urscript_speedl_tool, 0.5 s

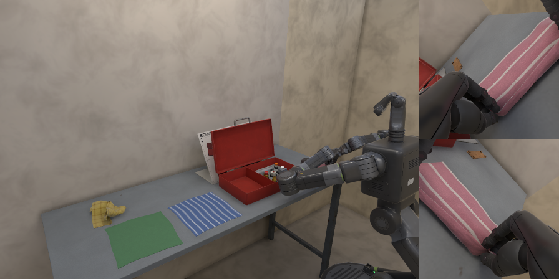R 735 762 1616, -7 99 13, -73 -14 67, 0, tips 14 41 124, 22 52 126, 3 51 125, -13 47 122, -27 49 109. L 571 762 1509, -9 99 13, 32 15 -94, 0, tips 14 -41 125, 24 -50 126, 6 -51 125, -10 -43 56, -22 -42 51. Base. Camera 782, 0 34 94, 100 1 0

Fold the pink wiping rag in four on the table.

speedl(in_tool([0.002, -0.006, -0.005, -0.01, -0.01, 0.00]), a=5) # right
rq_move(255) # right
set_thumb([0.000, 0.000, 0.000]) # right
set_index([0.000, 0.000, 0.000]) # right
set_middle([0.000, 0.000, 0.000]) # right
set_ring([0.000, 0.000, 0.000]) # right
set_little([0.000, 0.000, 0.000]) # right
speedl(in_tool([0.001, 0.006, -0.004, 0.00, 0.00, 0.00]), a=5) # left
rq_move(255) # left
set_thumb([0.000, 0.000, 0.000]) # left
set_index([0.000, 0.000, 0.000]) # left
set_middle([0.000, 0.000, 0.000]) # left
set_ring([0.000, 0.000, 0.000]) # left
set_little([0.000, 0.000, 0.000]) # left
set_base([-0.151, -0.002, -0.003])
